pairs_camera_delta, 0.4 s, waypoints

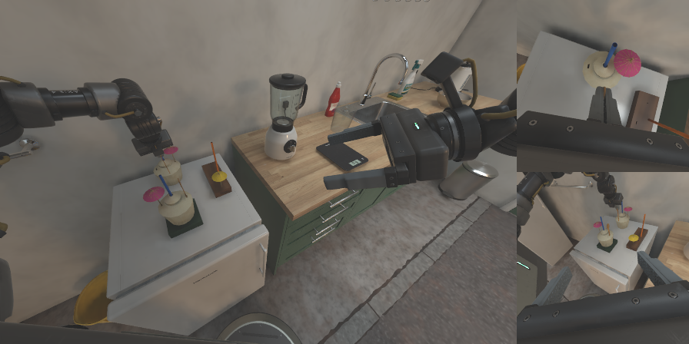R 130 -24 294, -82 16 55, 32 -66 68, 110. L -393 -72 685, -29 32 90, 82 -41 41, 1. Camera 640, 0 -72 -70

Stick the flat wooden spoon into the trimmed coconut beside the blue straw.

R: position x=+0 y=+0 z=+0 rotation rx=+0.0 ry=+0.1 rz=+0.0 | L: position x=-72 y=-35 z=+13 rotation rx=-0.1 ry=-2.5 rz=-1.9 grip=-1
